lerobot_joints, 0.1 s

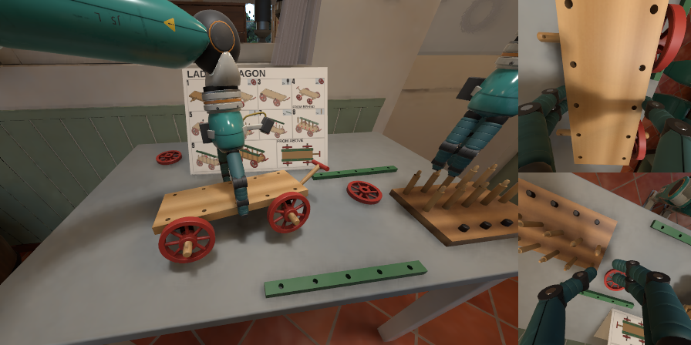R joints 90 82 -98 102 -83 64 97, 444 -368 882, 0 0 -100, -49 87 0, 21, tips 0 -20 146, 12 19 147, -12 18 147. L joints 81 30 -75 77 -89 83 -104, 449 26 825, -21 -7 -97, -94 -25 22, 98, tips 0 59 146, 12 -56 147, -12 -56 147. Torso joints 479. Base. Head -3 36. Camera 197 -5 1049, 81 -4 -58, -5 -100 0
{"right_j1.pos": 89.6, "right_j2.pos": 81.9, "right_j3.pos": -97.7, "right_j4.pos": 102.1, "right_j5.pos": -83.5, "right_j6.pos": 64.3, "right_j7.pos": 97.4, "right_grip.pos": 17, "right_thumb_x.pos": 0.0, "right_thumb_y.pos": -19.7, "right_thumb_z.pos": 145.9, "right_index_x.pos": 11.5, "right_index_y.pos": 18.6, "right_index_z.pos": 146.5, "right_middle_x.pos": -11.5, "right_middle_y.pos": 18.5, "right_middle_z.pos": 146.7, "left_j1.pos": 80.9, "left_j2.pos": 29.9, "left_j3.pos": -75.4, "left_j4.pos": 77.0, "left_j5.pos": -89.1, "left_j6.pos": 82.6, "left_j7.pos": -103.7, "left_grip.pos": 78, "left_thumb_x.pos": 0.0, "left_thumb_y.pos": 59.3, "left_thumb_z.pos": 145.8, "left_index_x.pos": 11.5, "left_index_y.pos": -55.7, "left_index_z.pos": 146.8, "left_middle_x.pos": -11.5, "left_middle_y.pos": -55.7, "left_middle_z.pos": 146.8, "t1.pos": 479.0, "forward.pos": 0.0, "left.pos": 0.0, "turn_left.pos": 0.0, "pan.pos": -2.9, "tilt.pos": 35.5}

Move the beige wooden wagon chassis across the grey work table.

{"right_j1.pos": 89.6, "right_j2.pos": 81.9, "right_j3.pos": -97.7, "right_j4.pos": 102.1, "right_j5.pos": -83.5, "right_j6.pos": 64.3, "right_j7.pos": 97.4, "right_grip.pos": 16, "right_thumb_x.pos": 0.0, "right_thumb_y.pos": -19.7, "right_thumb_z.pos": 145.9, "right_index_x.pos": 11.5, "right_index_y.pos": 18.3, "right_index_z.pos": 146.6, "right_middle_x.pos": -11.5, "right_middle_y.pos": 18.2, "right_middle_z.pos": 146.8, "left_j1.pos": 80.9, "left_j2.pos": 29.9, "left_j3.pos": -75.4, "left_j4.pos": 76.9, "left_j5.pos": -89.0, "left_j6.pos": 82.8, "left_j7.pos": -103.7, "left_grip.pos": 66, "left_thumb_x.pos": 0.0, "left_thumb_y.pos": 34.1, "left_thumb_z.pos": 145.9, "left_index_x.pos": 11.5, "left_index_y.pos": -32.9, "left_index_z.pos": 146.8, "left_middle_x.pos": -11.5, "left_middle_y.pos": -33.8, "left_middle_z.pos": 146.8, "t1.pos": 479.2, "forward.pos": 0.1, "left.pos": 1.6, "turn_left.pos": -0.6, "pan.pos": -3.0, "tilt.pos": 35.5}
